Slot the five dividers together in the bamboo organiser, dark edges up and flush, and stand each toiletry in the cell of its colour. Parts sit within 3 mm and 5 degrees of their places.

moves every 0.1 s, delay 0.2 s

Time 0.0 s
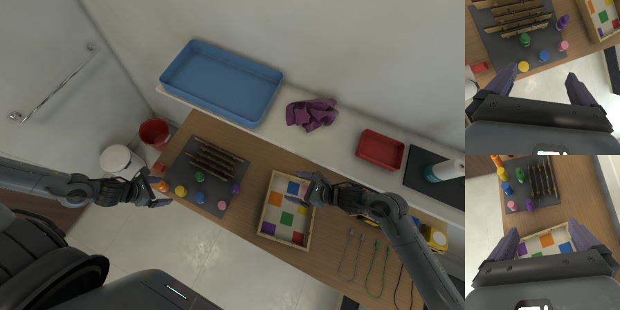C569 R554683290444575535549495587094e608614195 L430692287546587519556488418094e356568282 E527569

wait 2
R499501501499502500500
R498503502499505501500
R496504504498507502500
R495506505497510503500
R494507507496513504500e497505499
R492508507495516505500e496505499
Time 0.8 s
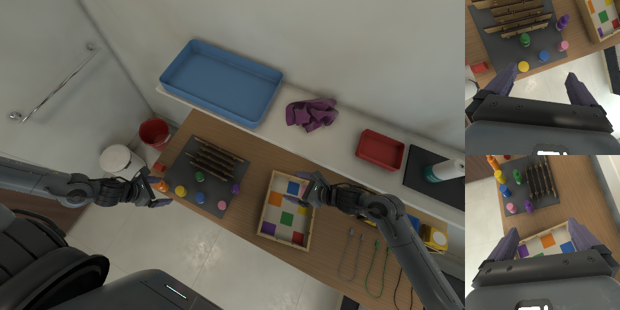C569 R553685291446575537554498584094e607615194 L430692287546587519556488418094e356568282 E527569

R491508509494519506500e494508498
R490510509494522508500e493510497
R490511509493524509500e492511496
R490510509492526511500e491512496
R489510509492529513500e490513495
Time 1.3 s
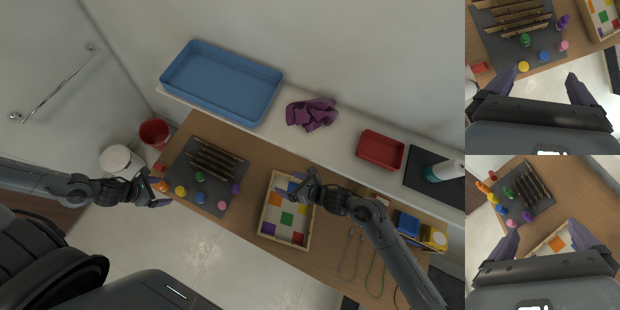C569 R549689295451574547578513561094e604619194 L430692287546587519556489418094e356568282 E527569

R490511507492532514500e489513493
R490511506491534516500e488514493
R491511504491536518500e487514493
R491511502491538520500e486514492
R492511500491539522500e485515491
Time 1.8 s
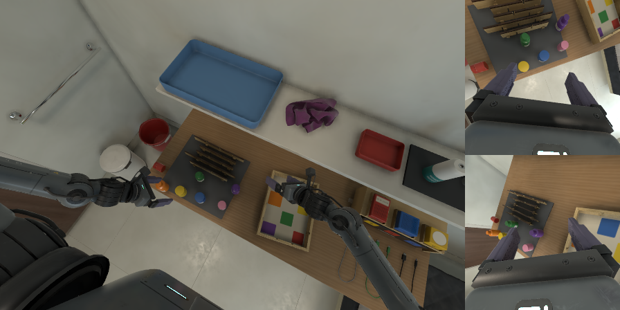C569 R544695299462572558592538513094e598626191 L430692287546587519556488418094e356568282 E527569

R494511497492540523500e485515490
R494511494492541523500e484514490
R495512490492542524500e483513490
R495511487492543525500e483512489
R496512483493543525500e483512489
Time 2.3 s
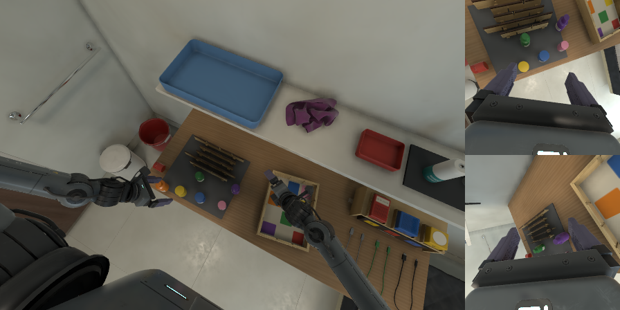C569 R540701299480571568553566446094e590634186 L430692287546587519556488418094e356568282 E527569

R496512481494544525500e483511489
R496512478494543525500e483511489
R496512476495542524500e483510489
R495512474495541522500e483509489
R494511472495540520500e484507490
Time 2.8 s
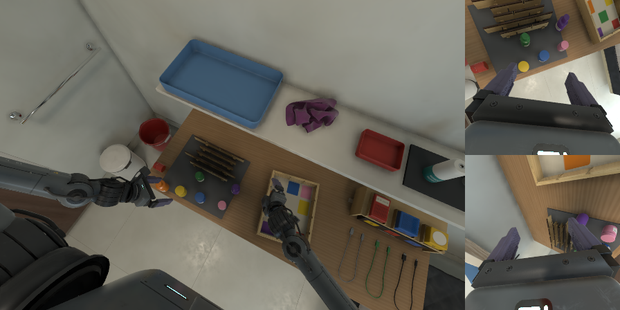C569 R537708289502577564455558432094e581640180 L430692287546587519556488418094e356568282 E527569

R494510472495539519500e485506490
R493510471495537517500e486506490
R492509472496534515500e487505491
R492508473496531513500e488504491
R493507475496528512500e489503492
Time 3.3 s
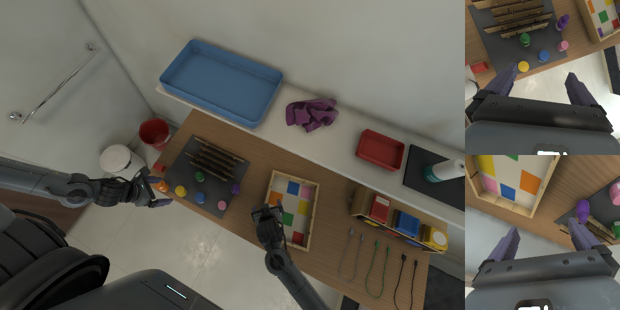C569 R534714274514586549404525485094e572644174 L430692287546587519556488418094e356568282 E527569

R493505478497525510500e491503493
R493504480497522508500e492502495
R493504483497518506500e493502496
R495503487498514505500e494501497
R497502491499510503500
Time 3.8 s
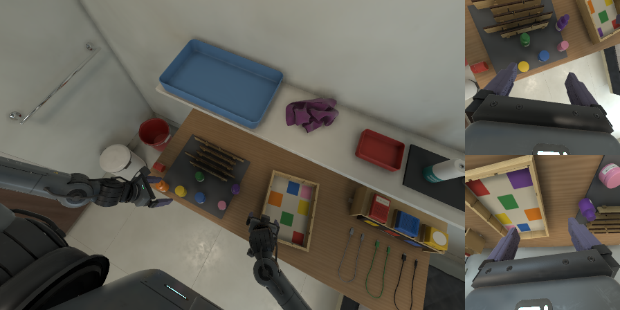C569 R529717260517592535407504535094e566646169 L430692287546587519556488418094e356568282 E527569

R498501495499505502500
R499500498500502501500
hold
hold
hold
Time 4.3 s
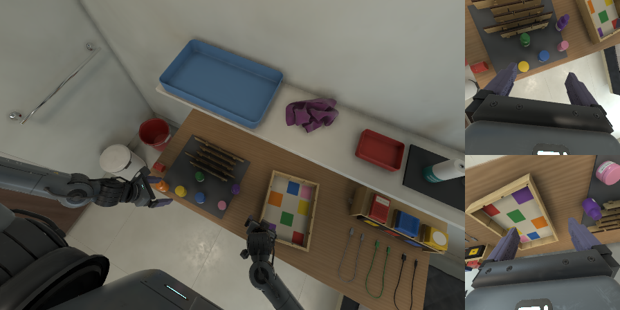C569 R527718256517594530414500550094e564647168 L430692287546587519556488418094e356568282 E527569

hold
B502504500
B505511501
B509520502
B513530503
B517538504
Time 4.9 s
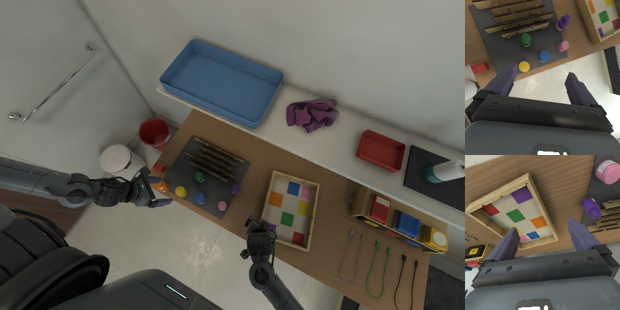C569 R528718256517594530413500550094e564646169 L431692287546587519556488418094e356568283 E527569

B520545504
B523550505
B525555505
B526558506
B527560506
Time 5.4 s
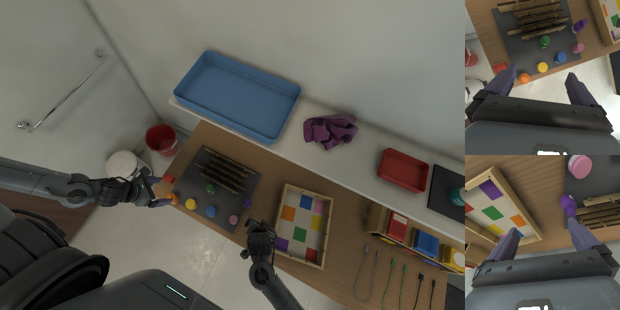C569 R530719259517594530414500550094e567647171 L433693290546587519556488418094e359569286 E527569

B527561506
B527560505
B526557505
B524554505
B521549505
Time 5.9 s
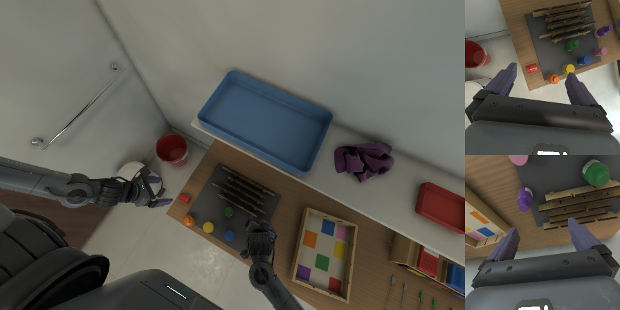C569 R521722259517594530413500550094e558650171 L423695289546587519556489418094e350572285 E527569

B519542504
B516535504
B512527503
B508518502
B504509501
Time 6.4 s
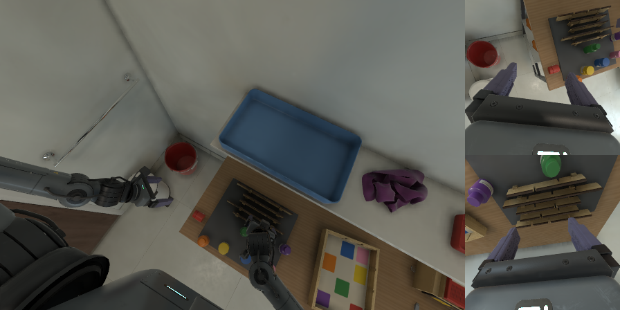C569 R530719256517594530413500550094e566647170 L433692287546587519556489418094e357569283 E527569

hold
hold
hold
hold
hold
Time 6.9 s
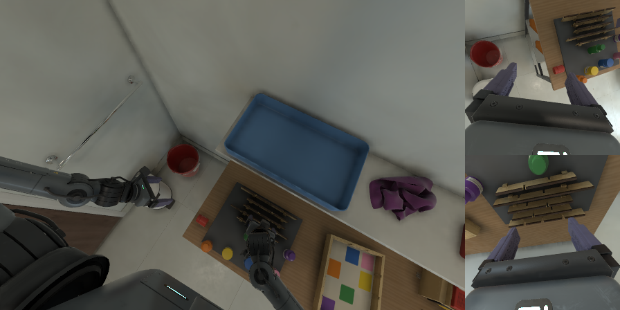C569 R531720257517594530413500550094e567648169 L433693288546587519556488418094e359570283 E527569

R500503500 L500503500
R500510500e499509500 L500510500e500510499
R500517500e501518500 L500517500e500517501
R501519499e502522501 L500519500e501518502
R501515500e502517501 L500514500e501514502
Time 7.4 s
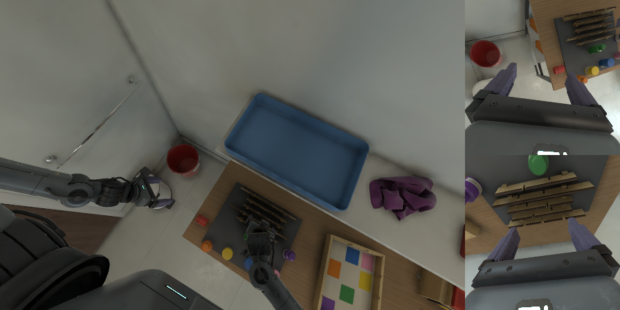C569 R531721257517594530413500550094e567649169 L433694288546587519556488418094e359572283 E527569

R500508501e501509501 L500508500e501507501
Re500502500
hold
hold
L500500500
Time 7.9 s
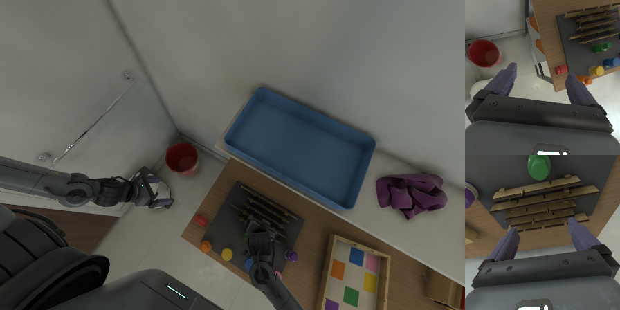C569 R530718255517594530413500550094e567646167 L433691286546587519556488418094e359568281 E527569

hold
E487500
E460500
E426500
E396500
E380500
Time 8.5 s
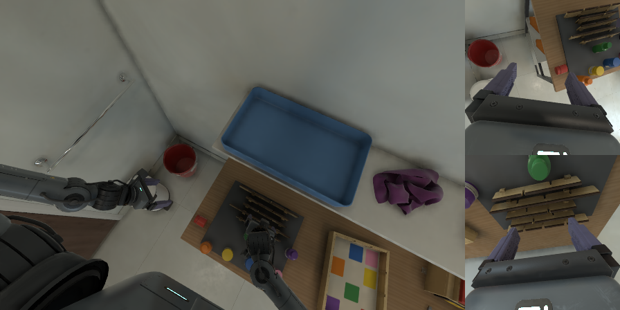C569 R531719256516594530413500548094e569647169 L433692285546587520557488419094e359569279 E524569

E381500
E399500
E431500
R500500499
hold
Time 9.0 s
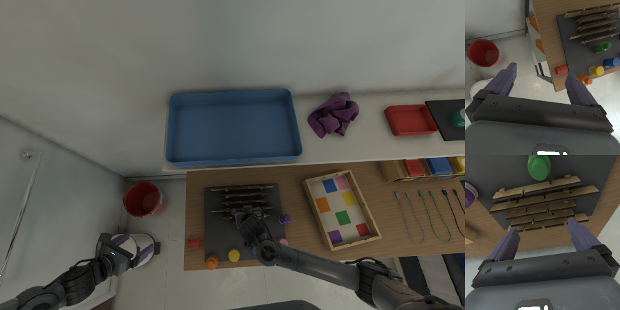C569 R517719273497594534400500493094e596647221 L419692244528587542592488463094e360569199 E490569

R500500500
hold
hold
hold
R499500501500499500460
R497503505499492498460
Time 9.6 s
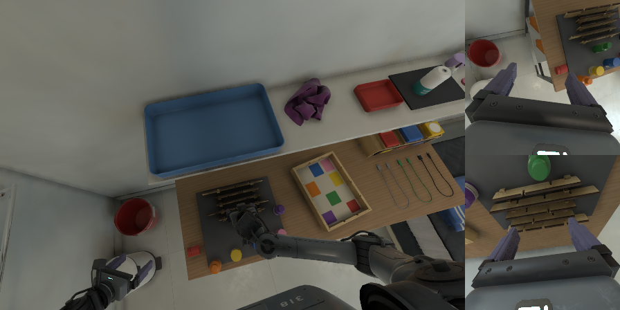C568 R508716273492594534403500477094e595644235 L416689228520587546597488479094e366566174 E483569

R495506510497484496460
R492510517496475494460
R490514522496467492460
R488514526497463491460
R488514526498462491473
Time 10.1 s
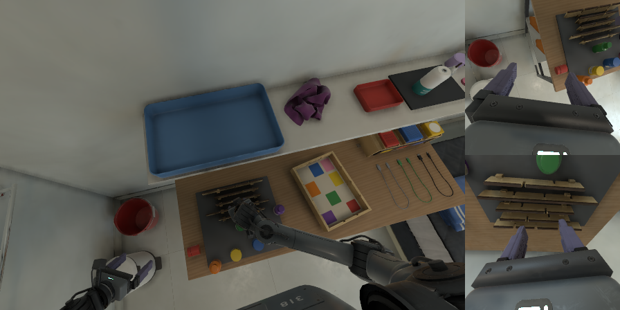C568 R505719279490596527414505449054e593645231 L416689228520587546597488479094e366566174 E483569

R489515527499461490500
R489515528500461489500
R488514529502462490500
R488515528503462491500
R490519524500466492500
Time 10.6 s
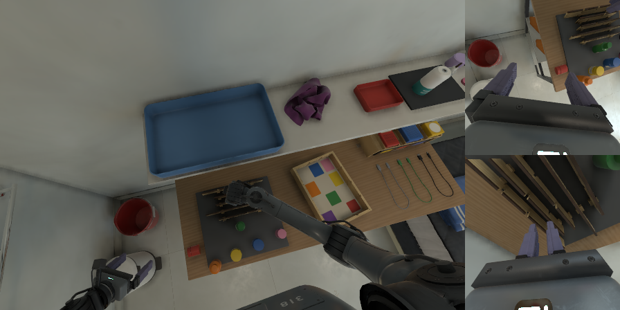C568 R499728294493598518473515405019e579647241 L416689228520587546597489479094e366566174 E483569

R492524519494473493500
R496528509489485494500
R499530500487495496500
R501528496491499498500
R497499503500500500500 L498499504
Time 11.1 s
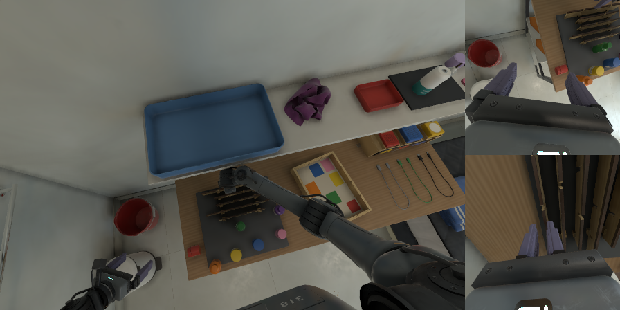C568 R495739304498600508522509403019e563643259 L416689228520587546597489479094e366566174 E483569

hold
hold
hold
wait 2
Re501503491
Re500505486
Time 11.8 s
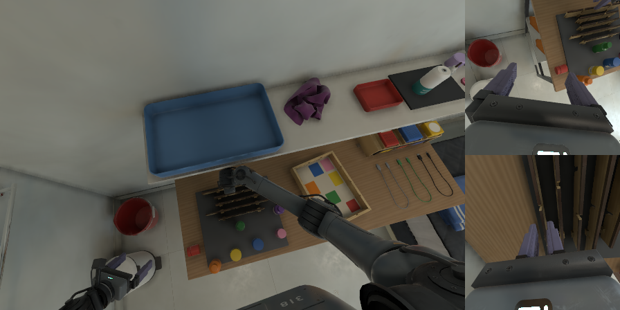C569 R490741299498600507523507403019e558644256 L413690223520587546597488480094e363567168 E483569

Re499506482
R502501498500500500500 L501500499
hold
hold
hold
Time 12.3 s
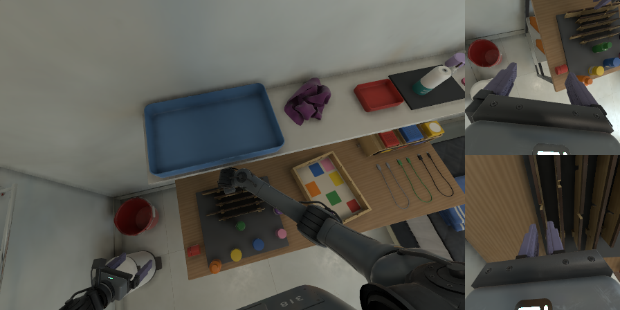C568 R494739303498600507522508403019e561644254 L416689228520587546597488479094e366565174 E483569

hold
R500509499498500499500
R501518498496500499500
R500521498495500499500
R501520498495500499500
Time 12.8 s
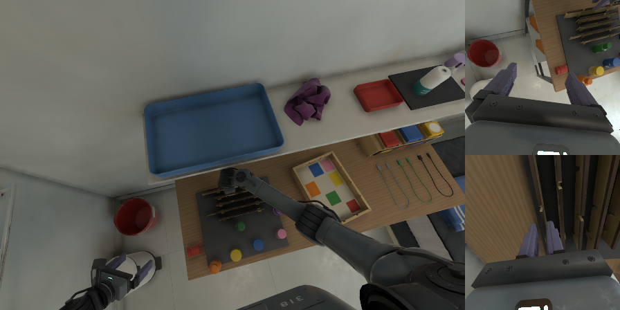C568 R494742304499600506522506403019e560644255 L416689228520587546597488479094e366566174 E483569

R501512499
hold
hold
R500500499500500500480
hold
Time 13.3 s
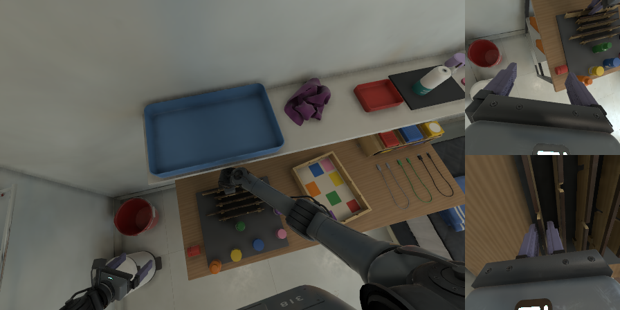C568 R495749303500600500522500402019e552641258 L416689228520587546597488479094e366566174 E483569

R500500500
hold
hold
hold
hold
hold
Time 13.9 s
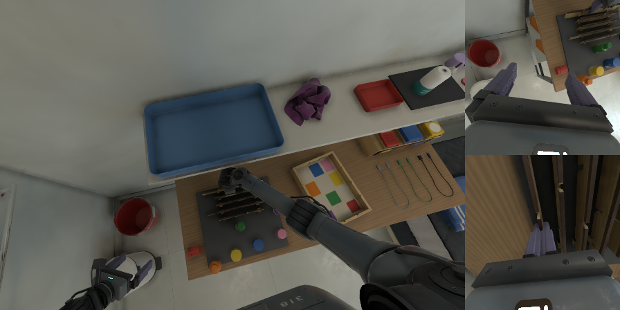C568 R495749303500600500522500402004e553642258 L416689228520587546597488479094e366566174 E483569

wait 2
R500487500503500500500
R501473501507500501500
R504468501515501503500
R505467500522501505500
R513469493521503505500
R533478488514508504500
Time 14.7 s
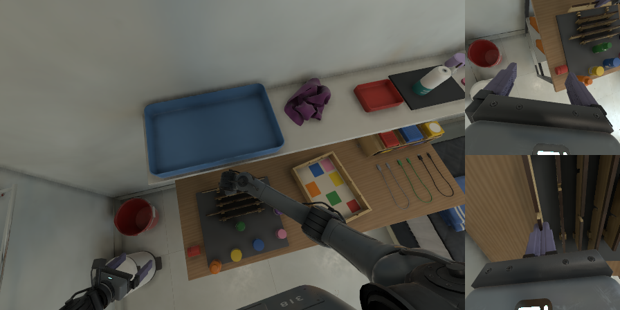C568 R496737303497598517521517404004e564645254 L416689228520587546597488479094e366565174 E483569

R550488486507513502500
R560495486501516500500
R562499486497516500500
R563501486495516500500
R563501487495517500500
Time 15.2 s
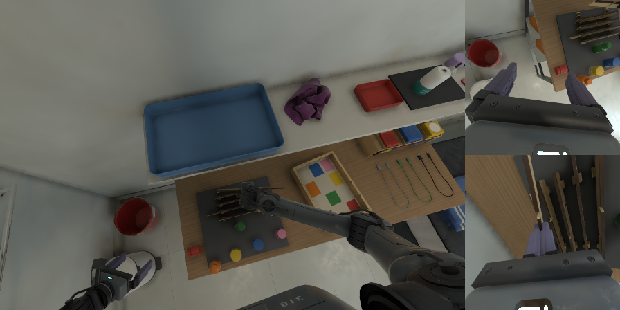C568 R515729297498594534503534406004e594642249 L416689228520587546597488479094e366565174 E483569

R563501489495517500500
R563501491495517501500e524489461
R563502493496517501500e517490461
R562502496496518501500e511492465
R562502502495518502500
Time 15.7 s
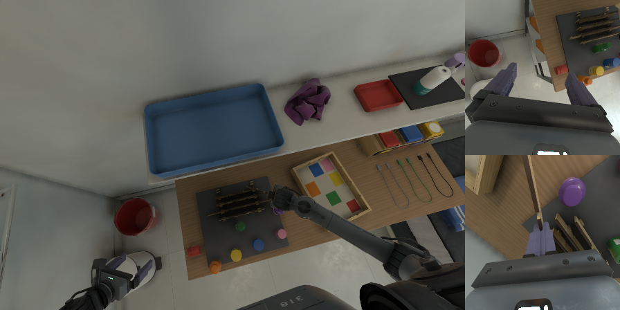C568 R554729290507597523470524408004e612636229 L416689228520587546597488479094e366566174 E483569

R563502507495518502500
R562502509496518502500
R561502513496519502500
R560503518496519503500
R558503521496518503500
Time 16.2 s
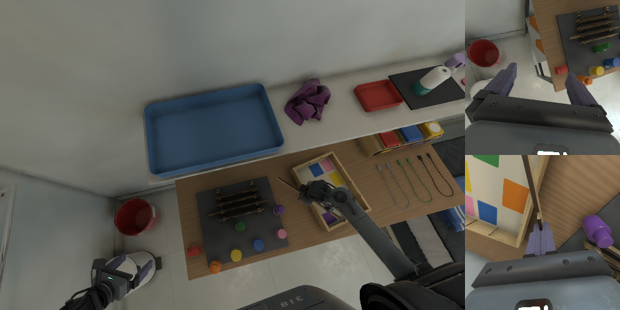C568 R584731291508599513442515420004e614634214 L416689228520587546597488479094e366566174 E483569

R557503523496518503500
R556503524497518504500
R555503524497518504500
R551504521498516503500
R539505516498512502500
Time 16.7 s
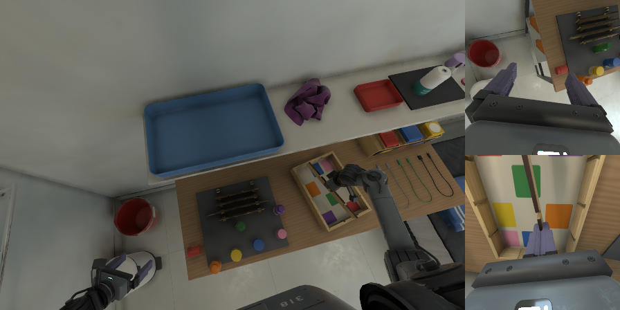C568 R620733303503600503415504448004e611637226 L416689228520587546597488479094e366566174 E483569

R525506509499508501500
R511503504
hold
R500500500500500500500
hold
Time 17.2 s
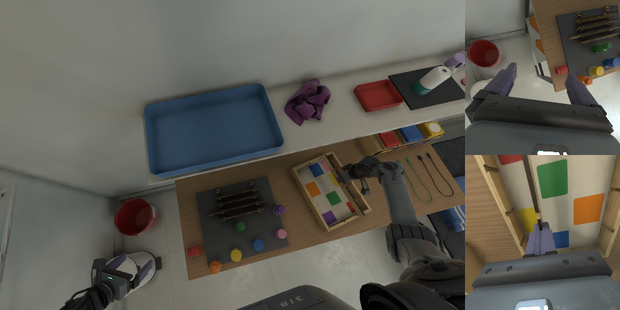C568 R635735309500600500407500462004e614633242 L416689228520587546597488479094e366566174 E483569

hold
R500500502500499500500
R499500504
R499501503
R500502501
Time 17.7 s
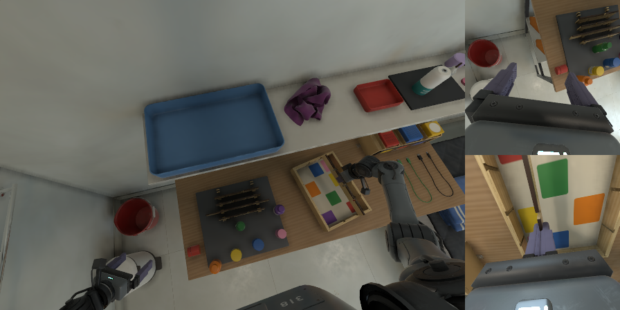C568 R635735309500600500408500462004e614633242 L416689228520587546597488479094e366566174 E483569

R500504499
R500506500
R500507500
R500508500
R500510500
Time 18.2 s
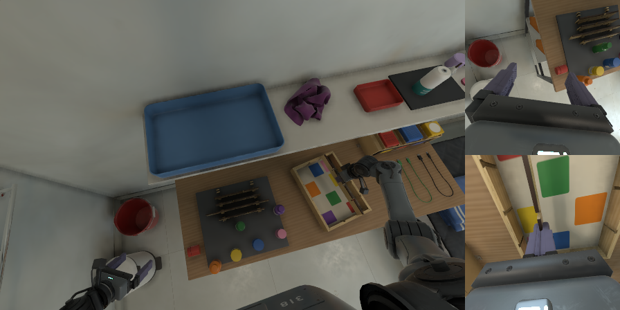C568 R635737310500600500408500462004e613633244 L416689228520587546597488479094e366566174 E483569

R500512500
R500514500
R500515500
R500513500
R500511500
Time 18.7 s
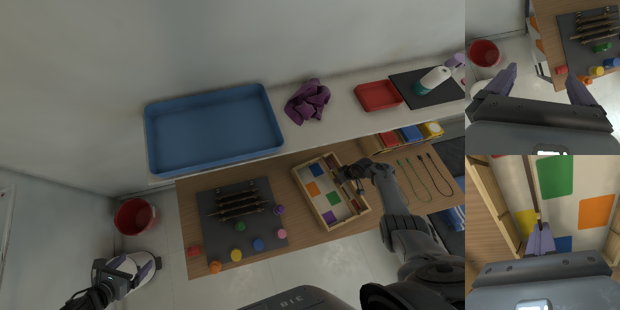C568 R635743310500600500408500462004e611633248 L416689228520587546597488479094e366566174 E483569

R500509500
R500506500
hold
hold
hold
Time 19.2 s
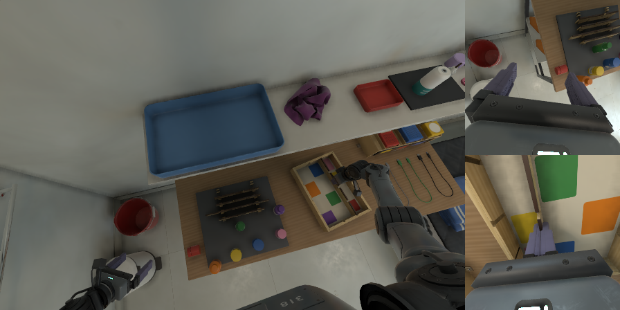C568 R635749310500600500408500462004e609633253 L416689228520587546597488479094e366566174 E483569

R500502500500500500514
hold
hold
hold
hold
hold
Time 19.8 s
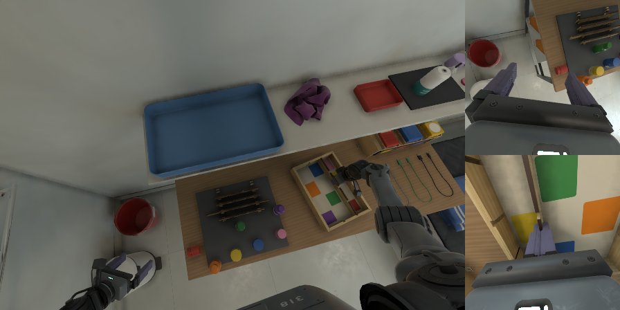C568 R635749310499600500408500462009e609633254 L416689228520587546597488479094e366566174 E483569

R500493500
R500481500
R495469499500498499500
R485460499500495499500
R470464496500491499500
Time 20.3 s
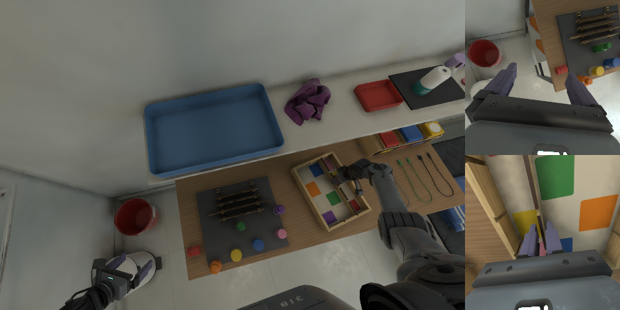C568 R634743310500600500408500461018e611633250 L416689228520587546597488479094e366566174 E483569

R455476494501486499500e493509471
R444489493501483499503
R440497493501481498500
R440500494502481498500
R440501493502482499500
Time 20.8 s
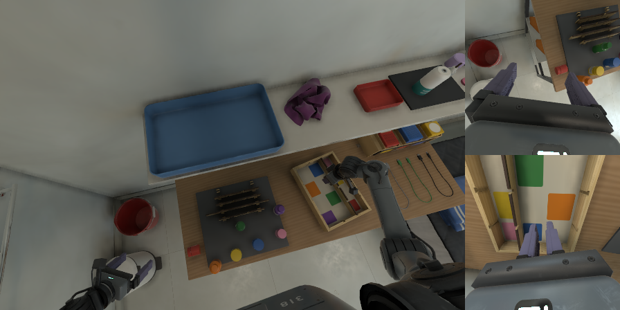C568 R612730308503600502420504441018e610637233 L416689228520587546597488479094e366566174 E483569

R440501493502481499500
R440500494502481499500
R440500494502482499500
R440500494502482499500
R440500494502481499500
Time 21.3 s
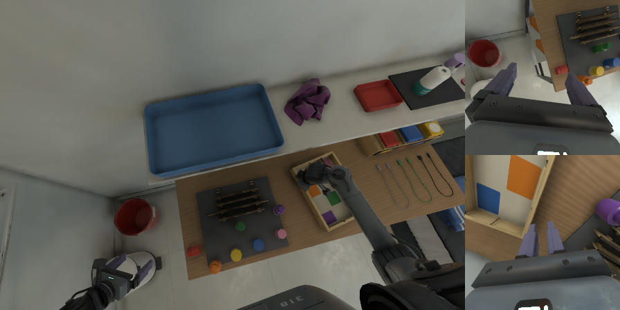C568 R579730304505600507446509416021e606639228 L416689228520587546597488479094e366566174 E483569

R440500494503481499500
R440500494503482500500
R440500493502482500500
R440500494502481500500
R440500494503481500500
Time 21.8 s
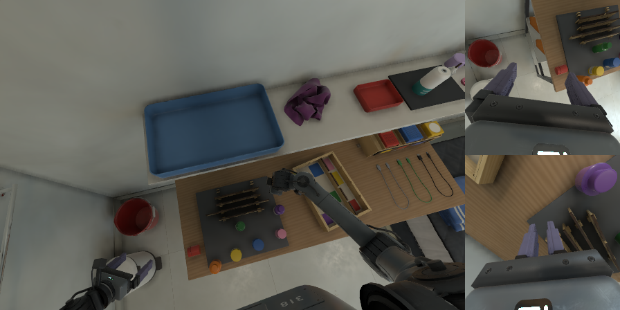C568 R546730301503599514479514403021e601641235 L416689228520587546597489479094e366566174 E483569

R441501494503482500500
R441502493502482501500
R449504494502484501500
R462508496502488500500
R477508497501493500500
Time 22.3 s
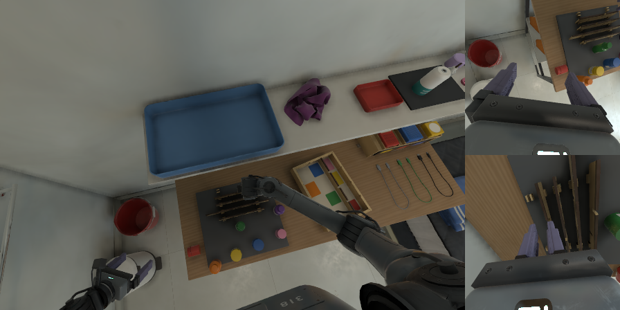C568 R513731298497598518513519403021e589644247 L416689228520587546597489479094e366566174 E483569

hold
hold
R501500500
hold
R500506500497500500500
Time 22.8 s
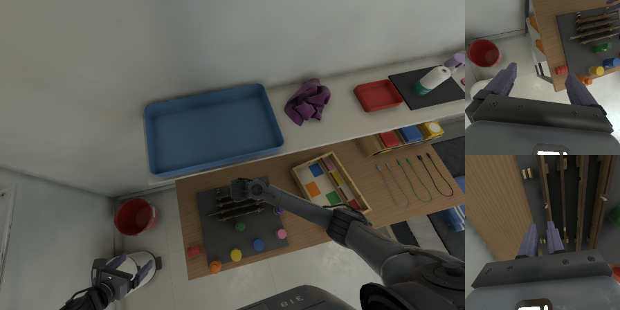C568 R505733297496598519522520404021e582644252 L416689228520587546597488479094e366566174 E483569

R502515499490500498500
R501522497487500497500
R500526497488500497500
R501526498492500498500
R500522499
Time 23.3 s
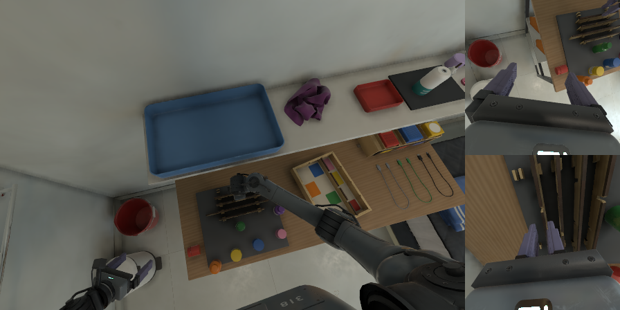C568 R505739297498600508522508403021e574645252 L416689228520587546597489479094e366566174 E483569

R500515500
R501507500
R500501501500500500500
hold
R500500500500500500479
